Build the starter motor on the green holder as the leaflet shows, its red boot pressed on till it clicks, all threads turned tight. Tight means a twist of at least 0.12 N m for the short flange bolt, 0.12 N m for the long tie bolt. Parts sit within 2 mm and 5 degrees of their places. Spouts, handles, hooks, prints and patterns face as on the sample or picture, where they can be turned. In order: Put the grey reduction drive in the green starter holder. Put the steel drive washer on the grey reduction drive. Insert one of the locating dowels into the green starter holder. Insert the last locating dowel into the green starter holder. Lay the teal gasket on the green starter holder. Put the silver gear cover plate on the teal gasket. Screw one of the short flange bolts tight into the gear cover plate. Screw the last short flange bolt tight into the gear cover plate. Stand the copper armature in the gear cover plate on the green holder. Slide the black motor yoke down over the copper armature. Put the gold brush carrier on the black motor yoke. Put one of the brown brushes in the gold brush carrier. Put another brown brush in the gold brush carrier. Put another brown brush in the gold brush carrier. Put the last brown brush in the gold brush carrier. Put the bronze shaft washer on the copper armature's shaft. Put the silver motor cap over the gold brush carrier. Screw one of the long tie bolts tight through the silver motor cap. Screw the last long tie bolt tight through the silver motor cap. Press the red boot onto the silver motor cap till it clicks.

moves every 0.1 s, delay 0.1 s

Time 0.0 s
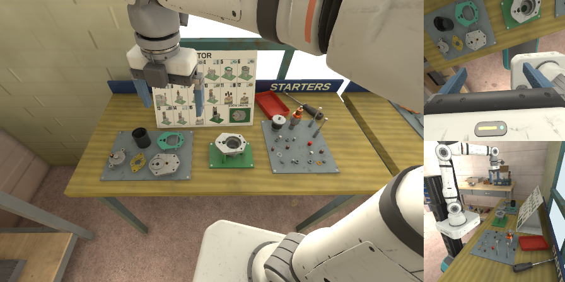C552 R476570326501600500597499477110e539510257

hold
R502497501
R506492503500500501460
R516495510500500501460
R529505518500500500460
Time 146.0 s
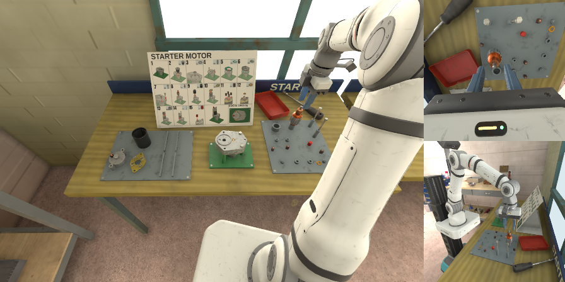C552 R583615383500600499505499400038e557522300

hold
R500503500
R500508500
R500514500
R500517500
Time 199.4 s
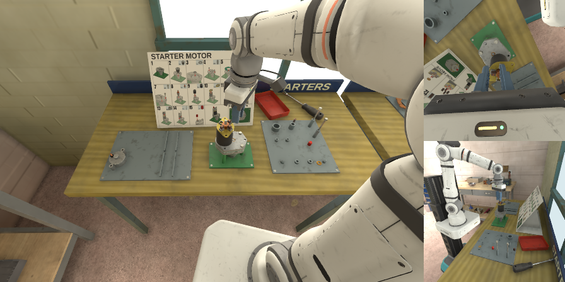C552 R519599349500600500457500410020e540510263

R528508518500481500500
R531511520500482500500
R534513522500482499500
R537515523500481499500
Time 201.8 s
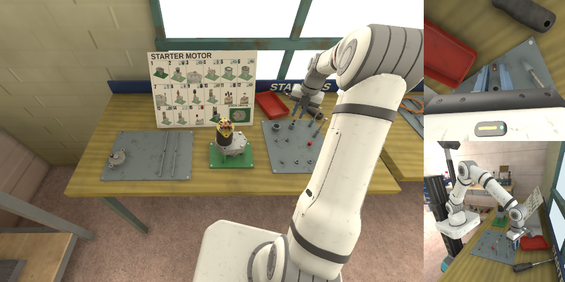C552 R590642394500600499587500451020e564536317

hold
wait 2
R499504500500498500500
R499507500500496499500
R500509500
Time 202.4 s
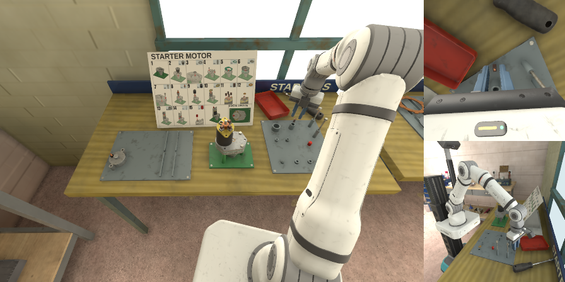C552 R589644394501600499588499453020e564537318

R500508500500499500500
R500506500
R500504500
R500502500
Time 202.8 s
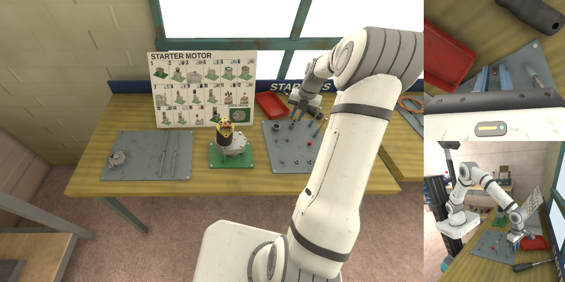C552 R589646394501600499589499454020e564538319

R500501500
R500500500500500500480
hold
hold
hold
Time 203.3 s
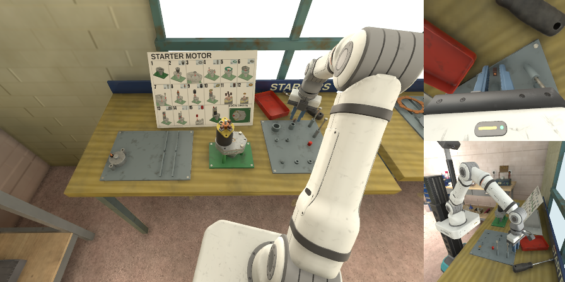C552 R589647394501600499589499454013e564538319

hold
hold
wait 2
R500497499
R500494499
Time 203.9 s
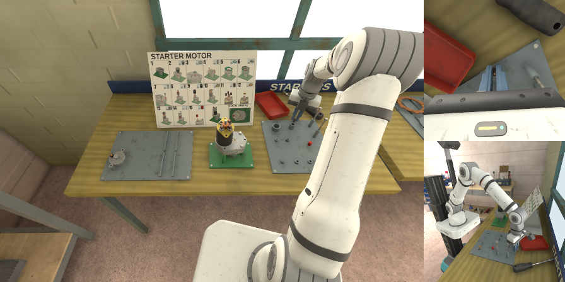C552 R589647394501600499589499454007e564537319

R500489500
R499486500500499500500
R496484498500493500500
R490482495500487500500
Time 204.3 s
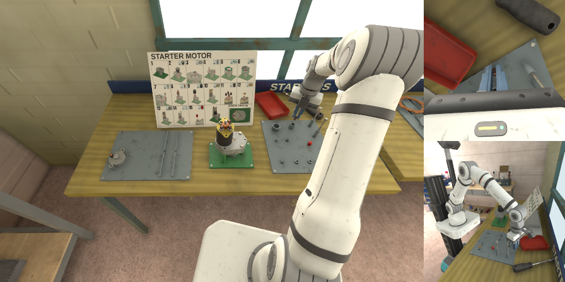C552 R589642394501600499590499456007e563535317

R481477490500483500500
R472473486500482500500
R464471482500483500500
R460471481500484500500
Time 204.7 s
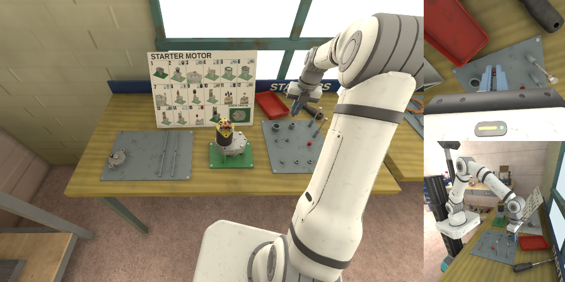C552 R580632389501600500598499479007e557527308

R458471480499485500500
R458472479499486500500
R458473479499486501500
R457473479500487501500
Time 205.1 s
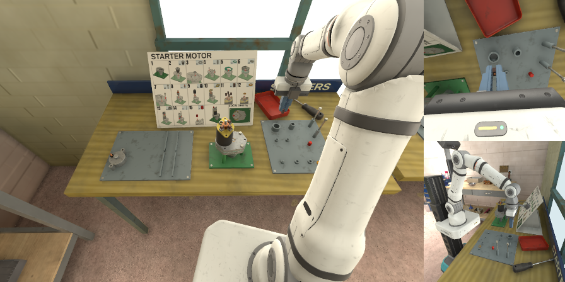C552 R562620380501600500600499501007e548519296

R456474479500487500500
R456476479500487500500
R456477479499487501500
R456477479499487501500
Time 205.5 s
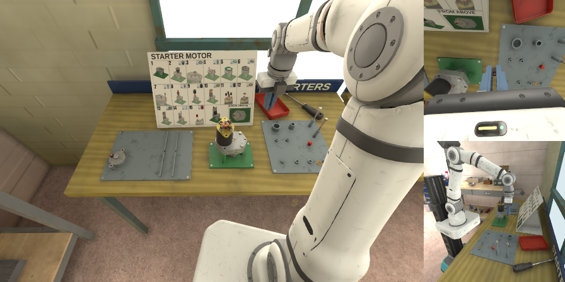C552 R543609372502600500598498521007e542514283

R455478478500487500500
R454479478500486500500
R454481478499485501500
R456484479499483501500
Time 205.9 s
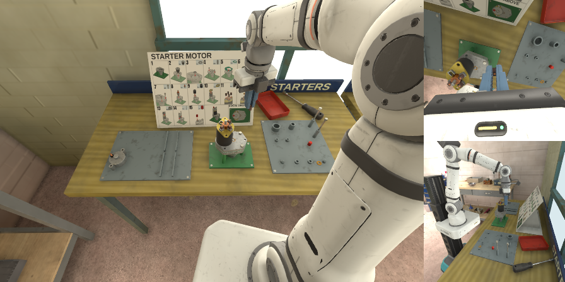C552 R523599362502600500592498540007e538512274

R460489481500483500500
R466495484500483500500
R476503489499482501500
R485510493499483501500
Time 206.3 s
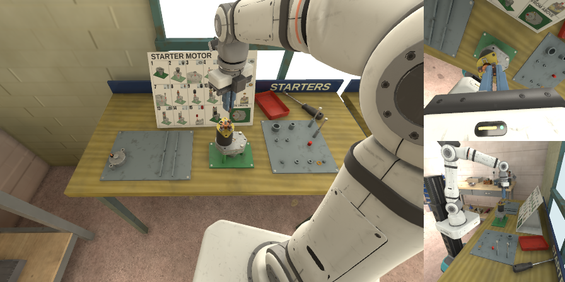C552 R507595355502600500578498562007e537511270

R493513497500489500500
R497512499
R500508500
R500505500
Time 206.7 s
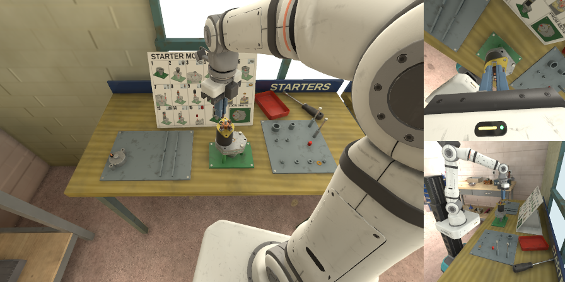C552 R505601353501600500569499572007e536511271

hold
hold
hold
R500503500
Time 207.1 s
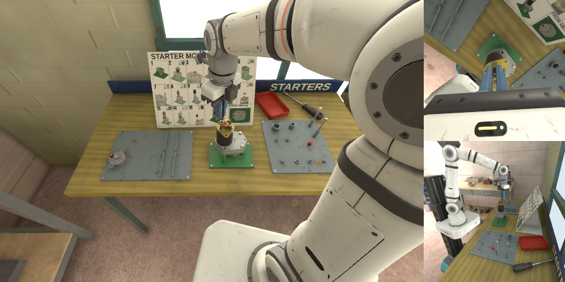C552 R504601353501600500569499572007e536511271

R500507501
R501508500499500499500
R501507499
R500507499500500500500
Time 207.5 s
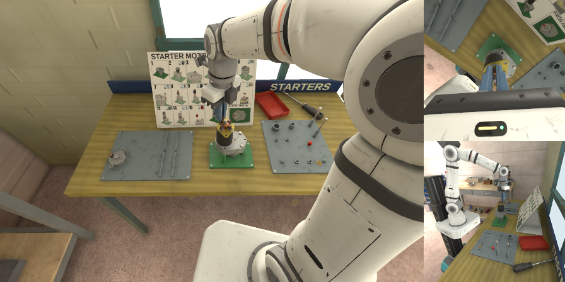C552 R505604353502600499569499572007e535512272

R500507500
R500506501
R500506500
hold
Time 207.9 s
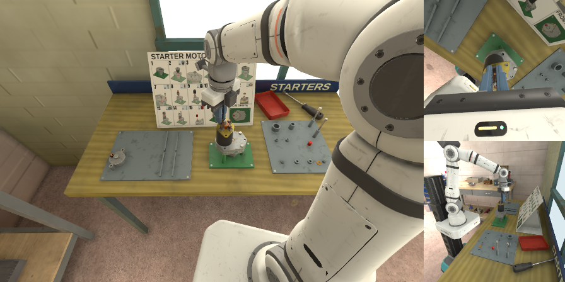C552 R505607353502600500569499572007e535512273

hold
R500501500
R500500500500500500510
R500500500500500500507
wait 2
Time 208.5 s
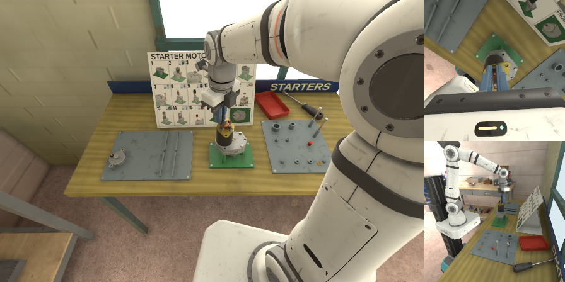C552 R505607353502600500569499572016e535512273

hold
hold
hold
hold
hold
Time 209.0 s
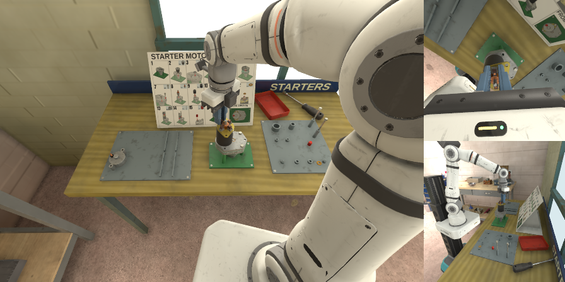C552 R505607353502600500569499572014e535512273

hold
R500496500
R500492500
R500487500
R502483500500499500516
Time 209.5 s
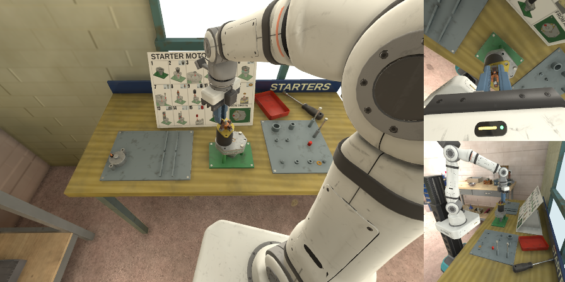C552 R505604353502600500569499572014e535512272

R511482498500494500500
R523484496500489500500
R538495494500487500500
R549506492500488500500
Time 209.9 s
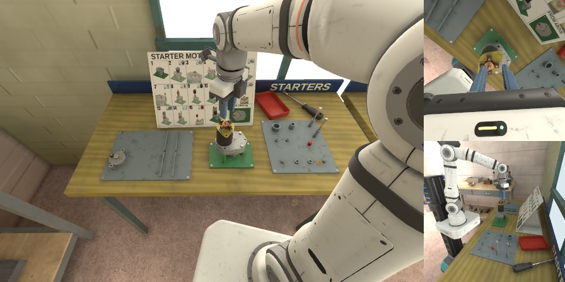C552 R514598352502600500559499581030e539511266

R554515492500490500500
R554518492500491500500
R553521492499492500500
R552523492500492500500
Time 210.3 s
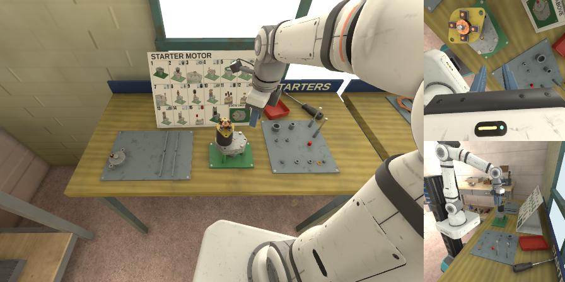C552 R537605348500600499547500588030e542510263

R551525492500492499500
R551525492500493499500
R551526493500493499500
R551528493500493499500
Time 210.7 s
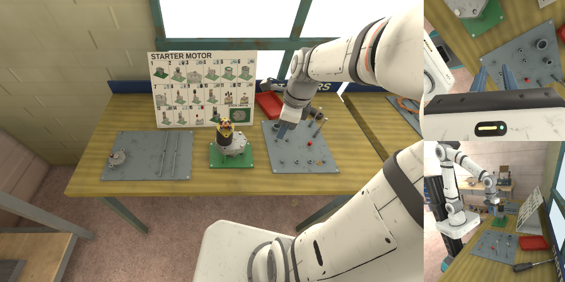C552 R559616345500600499537500593030e544510265

R550529493500493499500
R549529492500492500500
R549530493500492500500
R548531493500492499500
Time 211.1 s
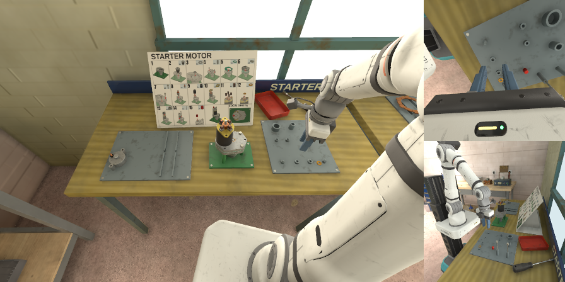C552 R580628341499600499526501597030e551512274

R544532494500491499500
R538530495500490499500
R527526497501490499500
R517521498501491500500
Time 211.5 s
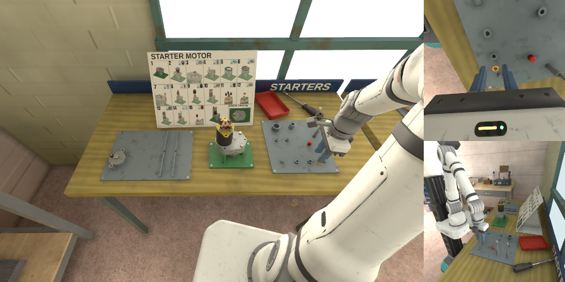C552 R595641339500600500512500599030e561516283

R508514499500494500500
R503508500
R500504500
hold
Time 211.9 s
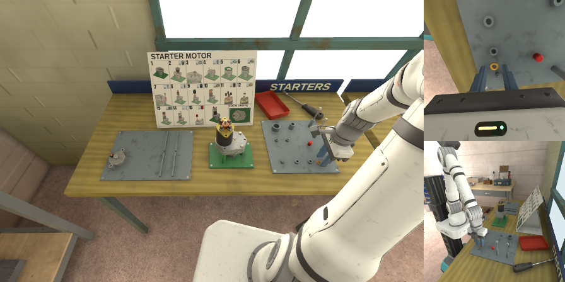C552 R598645339500600500506500600030e564518286

hold
hold
R500503500
R500507500
R500508501
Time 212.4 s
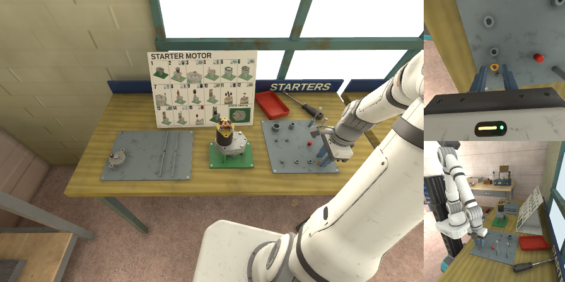C552 R598646339500600500506501600030e564518287

R500506500
R500504500
hold
hold
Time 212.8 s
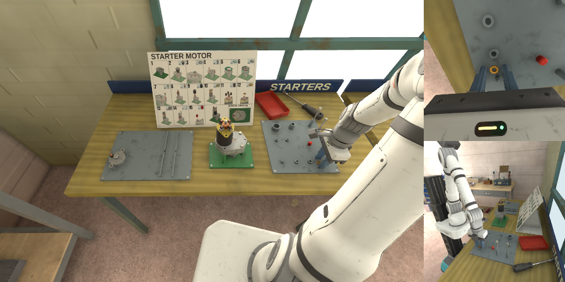C552 R598649339500600500506500600030e565519288

R500499500500501500470
hold
hold
hold
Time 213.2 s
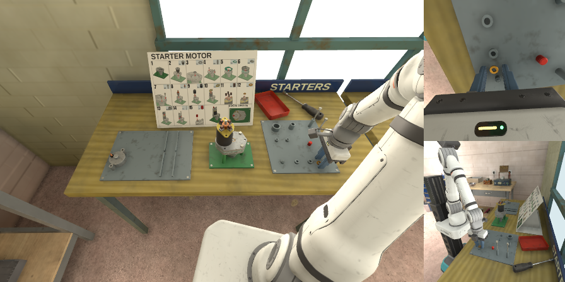C552 R598649339500600500507501600030e565519288

hold
hold
hold
hold
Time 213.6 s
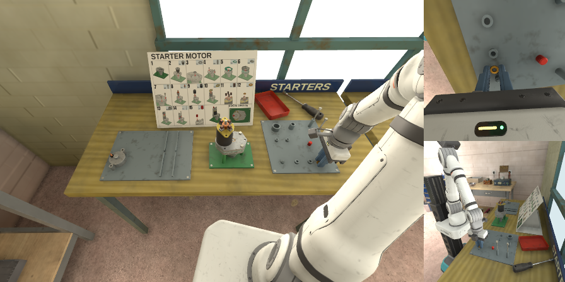C552 R598649339500600500507501600016e565519288

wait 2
R499498500
R499495500
R500490499
R499485499
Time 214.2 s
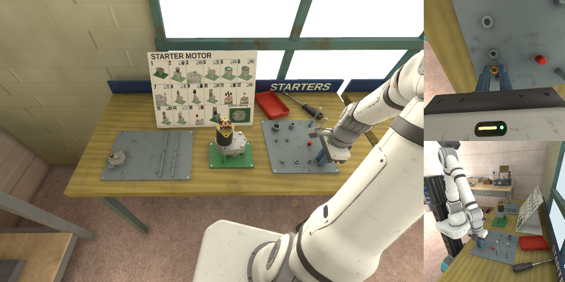C552 R597647339500600499507501600016e564518287

R492480501
R483476502
R472472503
R462469504
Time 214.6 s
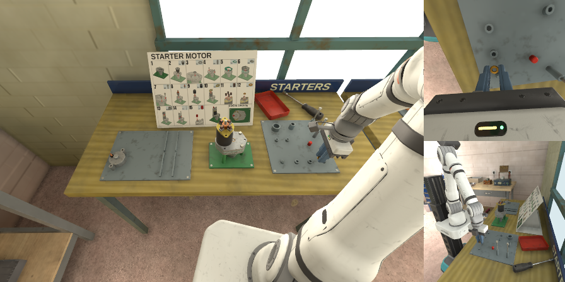C552 R593638339500600500507500600016e557514280

R455469505
R453471505
R453472505
R453472505
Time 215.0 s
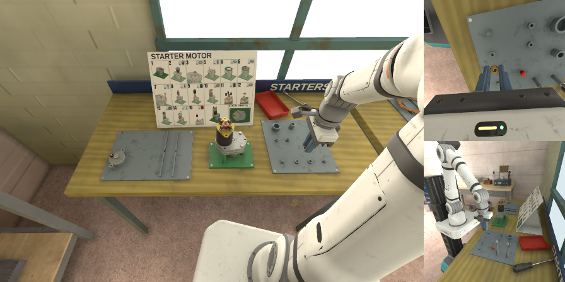C552 R574625341501600500507500600016e547511269

R452473506
R451474506
R451475506
R451476505
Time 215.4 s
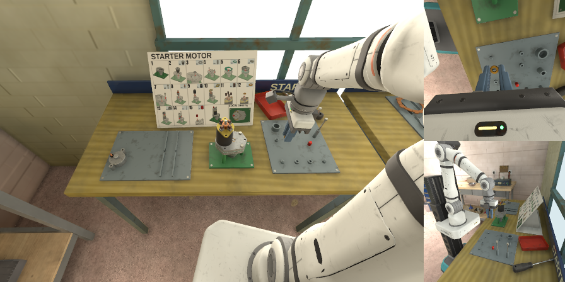C552 R553614344501600500507500600016e543510262

R451476506
R450477506
R449478506
R449480506
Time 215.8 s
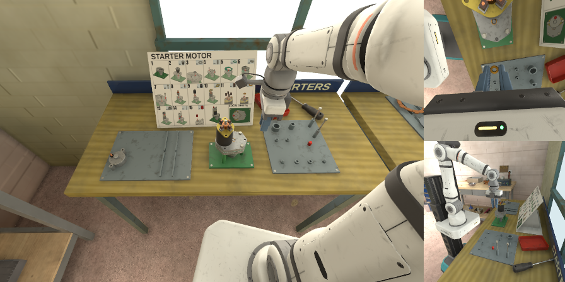C552 R532603346501600500507500600016e541510260

R453483506
R458488506
R467496505
R477502503
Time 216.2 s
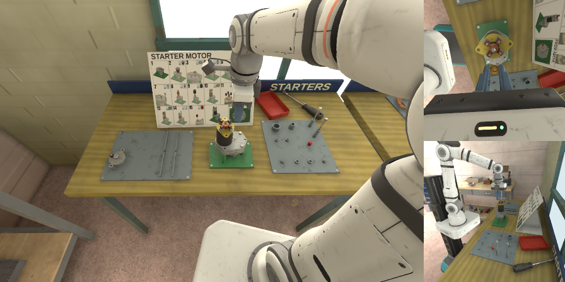C552 R513597348501600500507500600016e539510264

R488505502
R496504501
hold
hold
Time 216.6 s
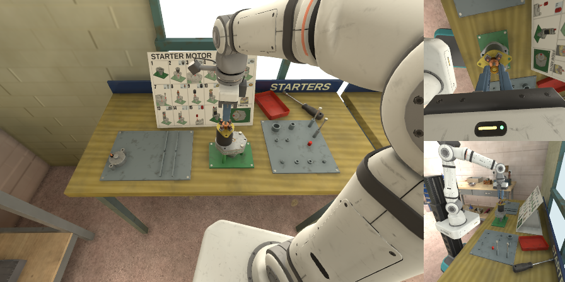C552 R509599349500600500507500600016e538511265

hold
R500503499
R500506499
R500509499
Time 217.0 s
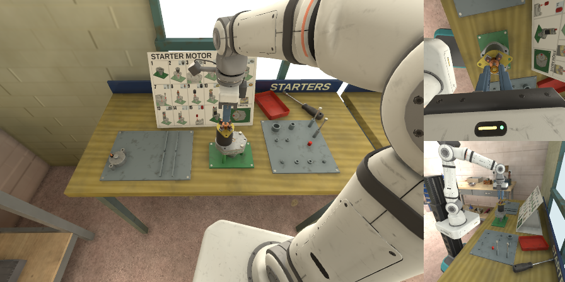C552 R509600349500600500507500600016e538511266

R500510500
R500510500
R500509500
R500506500
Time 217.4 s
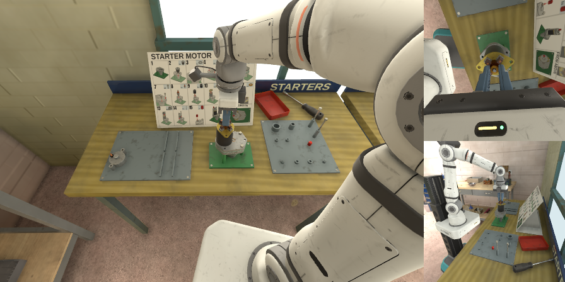C552 R509604349500600500507500600016e538511267

hold
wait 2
R500499500500500500510
R500499500500500500508
hold
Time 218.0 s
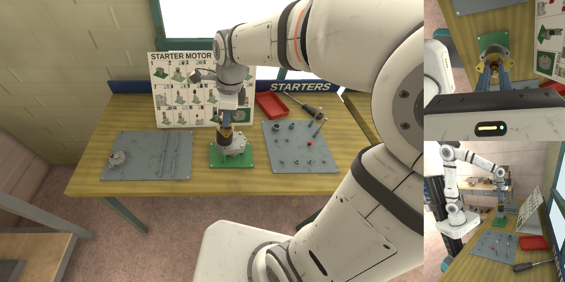C552 R509605349500600500507500600017e537511267

hold
hold
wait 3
R500498500
R500495500
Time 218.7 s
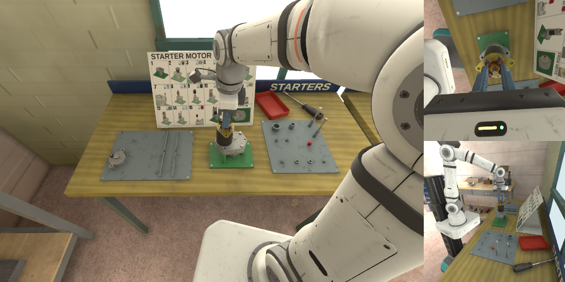C552 R509604349500600500507500600024e537511267

R500491500
R500489500500501500540
R497489500500507500540
R492490499500513500540
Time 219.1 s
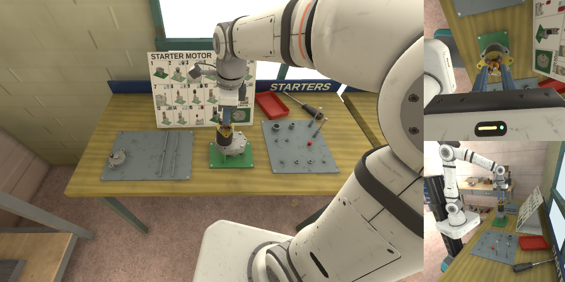C552 R508600349500600500512500599033e538511266

R483493499500517500539
R476497498500518500500
R468502497500518500500
R461506497500518500500
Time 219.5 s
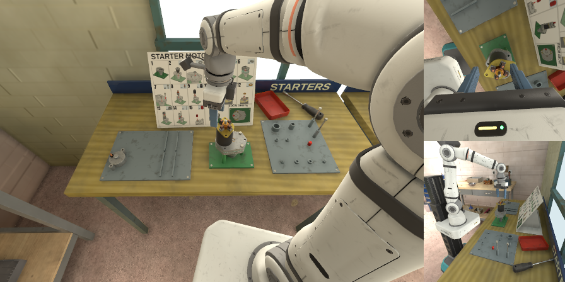C552 R498599348501600500537500593069e536511267

R454510497500518500500
R451512497500518500500
R449514496500518500500
R448515496500517501500
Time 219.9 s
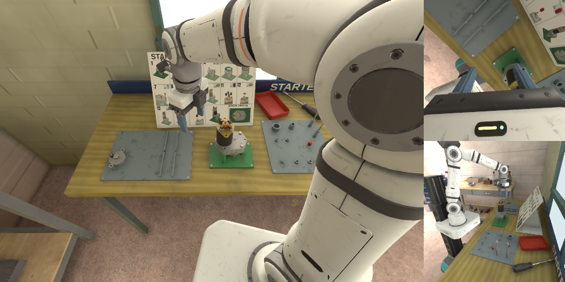C552 R478604346502600500560499580072e527513274

R448517496500516501500
R449518496500515501500
R450518497500515501500
R450519497500516501500
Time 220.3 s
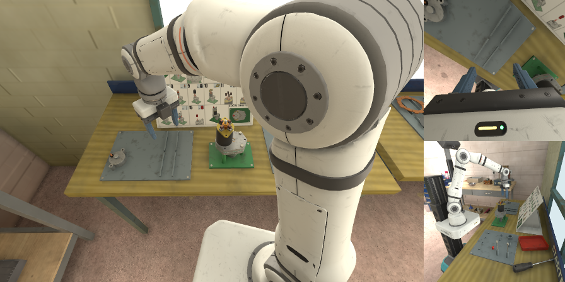C552 R456611345501600500577499564072e515518282

R450520497500516501500
R450521496500516500500
R451522496500516500500
R452522497500517501500
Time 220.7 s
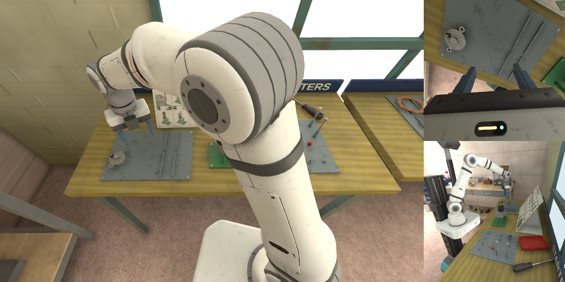C552 R434621343502600500590498543072e500526288

R455522497500518501500
R459522497500518501500
R465521498500518501500
R472519498500518501500
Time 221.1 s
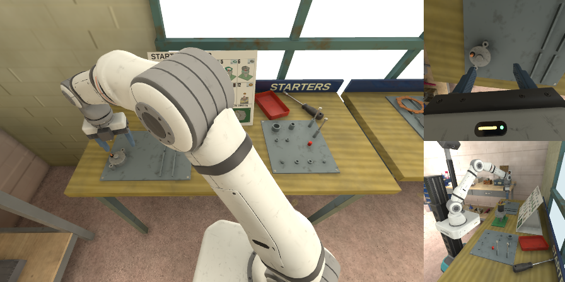C552 R416630342501600500598499518072e487536293

R481516499500517500500
R489513499501515500500
R495509500501510501500
R499505500
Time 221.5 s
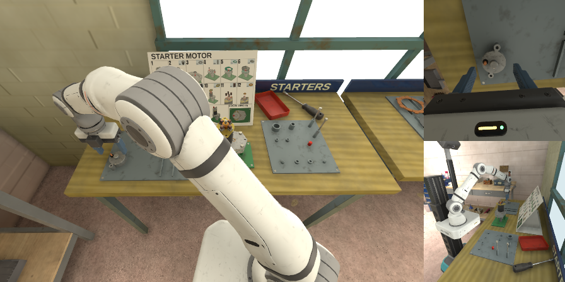C552 R411636341501600501600499496072e482541294

R500502500
hold
hold
R500503500
R500508500
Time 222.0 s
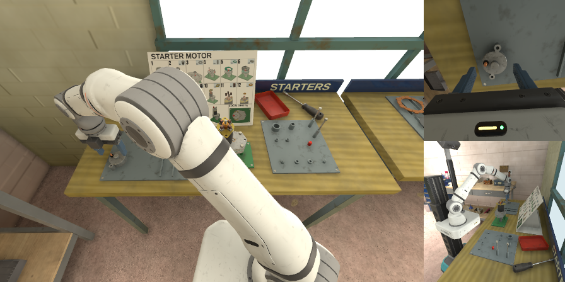C552 R410637341500600501600500496072e482541294

R501514500
R501517500
R500517501
R500515500
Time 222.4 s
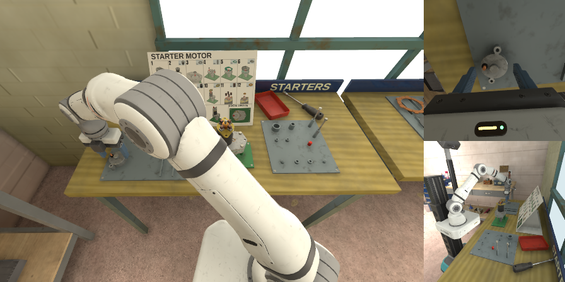C552 R411643341501600501600499496072e480543295

R500512500
R500508500
R500504500
hold
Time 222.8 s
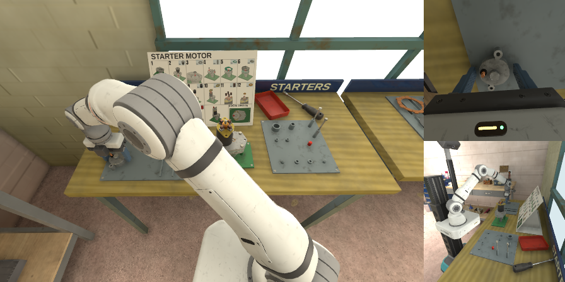C552 R411647341501600501600499496072e479544296

R500500500500500500474
hold
hold
hold
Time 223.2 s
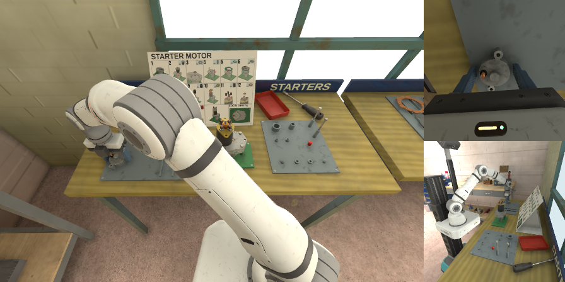C552 R411648341501600501600499496062e479545296

hold
hold
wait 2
R500496500
R501493500500499500500
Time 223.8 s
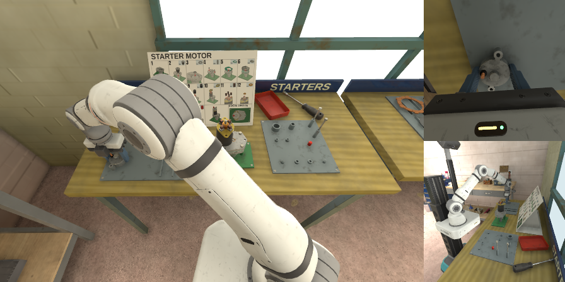C552 R411648341501600500600499496056e479544296

R506486500500498500500
R514480500499496500500
R526473502499496500500
R536469503500496499500
